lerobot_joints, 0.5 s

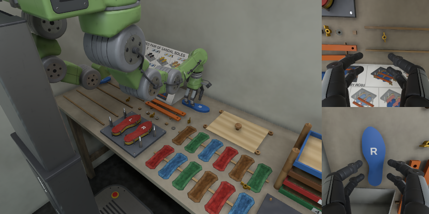R joints -11 31 24 38 143 113 -31, 625 -95 44, 0 0 -100, -100 -8 0, 56, tips 18 -36 147, 18 36 146, -18 36 146, -18 -35 147. L joints 0 -14 57 75 107 162 18, 471 197 125, 0 0 -100, -1 100 0, 55, tips 18 36 146, 18 -36 146, -18 -36 146, -18 36 146. Torso joints 743. Base. Camera -216 -621 709, 59 55 -59, 67 -74 -1
{"right_j1.pos": -10.7, "right_j2.pos": 31.3, "right_j3.pos": 23.7, "right_j4.pos": 37.8, "right_j5.pos": 142.7, "right_j6.pos": 113.3, "right_j7.pos": -31.0, "right_grip.pos": 44, "right_thumb_x.pos": 18.3, "right_thumb_y.pos": -36.1, "right_thumb_z.pos": 146.6, "right_index_x.pos": 18.4, "right_index_y.pos": 35.6, "right_index_z.pos": 146.5, "right_middle_x.pos": -18.4, "right_middle_y.pos": 35.6, "right_middle_z.pos": 146.2, "right_ring_x.pos": -18.4, "right_ring_y.pos": -35.3, "right_ring_z.pos": 146.5, "left_j1.pos": -0.2, "left_j2.pos": -13.7, "left_j3.pos": 56.6, "left_j4.pos": 75.0, "left_j5.pos": 107.0, "left_j6.pos": 162.4, "left_j7.pos": 18.0, "left_grip.pos": 44, "left_thumb_x.pos": 18.5, "left_thumb_y.pos": 35.5, "left_thumb_z.pos": 146.4, "left_index_x.pos": 18.4, "left_index_y.pos": -35.8, "left_index_z.pos": 146.5, "left_middle_x.pos": -18.4, "left_middle_y.pos": -35.9, "left_middle_z.pos": 146.2, "left_ring_x.pos": -18.4, "left_ring_y.pos": 36.1, "left_ring_z.pos": 146.3, "t1.pos": 742.8, "forward.pos": 0.0, "left.pos": 0.0, "turn_left.pos": 0.0}

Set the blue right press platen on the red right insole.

{"right_j1.pos": -10.8, "right_j2.pos": 33.0, "right_j3.pos": 20.3, "right_j4.pos": 37.4, "right_j5.pos": 144.7, "right_j6.pos": 110.3, "right_j7.pos": -29.4, "right_grip.pos": 45, "right_thumb_x.pos": 18.3, "right_thumb_y.pos": -36.0, "right_thumb_z.pos": 146.6, "right_index_x.pos": 18.4, "right_index_y.pos": 36.2, "right_index_z.pos": 146.5, "right_middle_x.pos": -18.4, "right_middle_y.pos": 35.9, "right_middle_z.pos": 146.3, "right_ring_x.pos": -18.4, "right_ring_y.pos": -35.4, "right_ring_z.pos": 146.6, "left_j1.pos": -0.2, "left_j2.pos": -14.8, "left_j3.pos": 59.9, "left_j4.pos": 73.2, "left_j5.pos": 105.6, "left_j6.pos": 163.9, "left_j7.pos": 16.6, "left_grip.pos": 44, "left_thumb_x.pos": 18.5, "left_thumb_y.pos": 35.1, "left_thumb_z.pos": 146.4, "left_index_x.pos": 18.4, "left_index_y.pos": -35.4, "left_index_z.pos": 146.7, "left_middle_x.pos": -18.4, "left_middle_y.pos": -35.6, "left_middle_z.pos": 146.2, "left_ring_x.pos": -18.4, "left_ring_y.pos": 35.9, "left_ring_z.pos": 146.3, "t1.pos": 734.7, "forward.pos": -0.1, "left.pos": 0.1, "turn_left.pos": 0.0}
